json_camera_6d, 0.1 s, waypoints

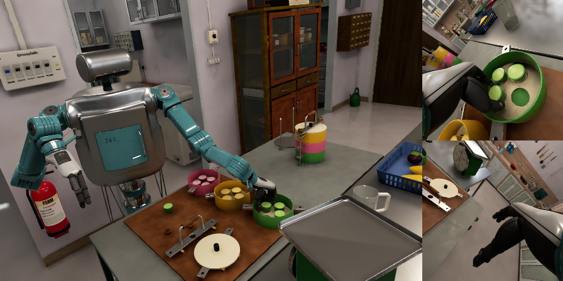R -390 159 815, 11 92 39, 65 23 -73, 96, tips 15 -12 123, 21 106 124, 4 106 125. L 217 253 1077, 11 92 38, -89 26 -37, 25, tips 16 -19 124, 15 -72 126, 7 -45 63. Base. Camera 714, -11 -92 -38
{"right": {"position": [-0.390, 0.159, 0.815], "rotation": [0.753, -0.329, 0.570, 0.649, 0.228, -0.726], "gripper": 0.096, "thumb": [0.015, -0.012, 0.123], "index": [0.021, 0.106, 0.124], "middle": [0.004, 0.106, 0.125]}, "left": {"position": [0.217, 0.253, 1.077], "rotation": [0.434, 0.299, -0.850, -0.894, 0.261, -0.365], "gripper": 0.025, "thumb": [0.016, -0.019, 0.124], "index": [0.015, -0.072, 0.126], "middle": [0.007, -0.045, 0.063]}, "base": [0.000, 0.000, 0.000]}

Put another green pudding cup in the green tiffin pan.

{"right": {"position": [-0.390, 0.158, 0.815], "rotation": [0.753, -0.329, 0.570, 0.649, 0.228, -0.726], "gripper": 0.096, "thumb": [0.015, -0.012, 0.123], "index": [0.021, 0.106, 0.124], "middle": [0.004, 0.106, 0.125]}, "left": {"position": [0.217, 0.249, 1.076], "rotation": [0.435, 0.298, -0.850, -0.894, 0.261, -0.365], "gripper": 0.025, "thumb": [0.016, -0.019, 0.124], "index": [0.015, -0.073, 0.125], "middle": [0.007, -0.045, 0.063]}, "base": [0.000, 0.000, 0.000]}
